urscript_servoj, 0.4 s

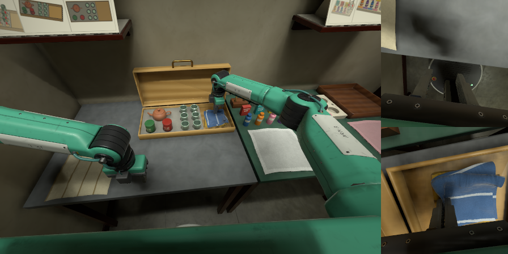R joints 78 19 -90 52 -97 80 -60, 762 -181 38, 0 0 -100, -100 -6 0, 3. L joints 99 47 -112 143 -98 76 -84, 336 174 129, -1 0 -100, 1 -100 0, 45. Torso joints 633. Base. Head -3 49. Camera 131 -4 624, 66 -3 -75, -5 -100 0
servoj([1.3569, 0.3402, -1.5644, 0.9131, -1.6949, 1.3966, -1.0480]) # right
rq_move(248) # right
servoj([1.7272, 0.8243, -1.9597, 2.4996, -1.7178, 1.3246, -1.4598]) # left
rq_move(150) # left
set_torso([0.633])
set_base([0.000, 0.000, 0.0000])
set_head([-0.0496, 0.8491])

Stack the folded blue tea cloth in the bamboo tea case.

servoj([1.3576, 0.3376, -1.5643, 0.9080, -1.6942, 1.3972, -1.0507]) # right
rq_move(213) # right
set_base([0.000, 0.000, 0.0003])
